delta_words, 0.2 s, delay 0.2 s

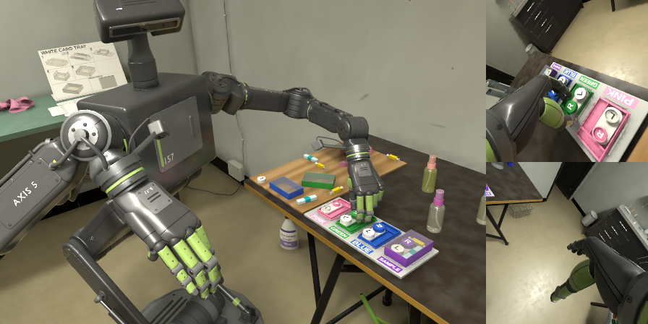R -119 371 428, 0 100 0, 85 0 -53, 96, tips 15 -12 123, 21 106 124, 4 106 125, -13 107 122, -28 104 102. L 256 587 841, 0 100 0, -10 0 99, 37, tips 16 -20 124, 23 -72 126, 6 -72 126, -10 -40 62, -22 -40 56. Base. Camera 620, -4 44 90, 100 8 0

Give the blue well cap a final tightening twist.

R right 0 L right 1 up 23 tipaway 0 close 2t500498500i500500500m500501500r500500504l500501504 B500500500
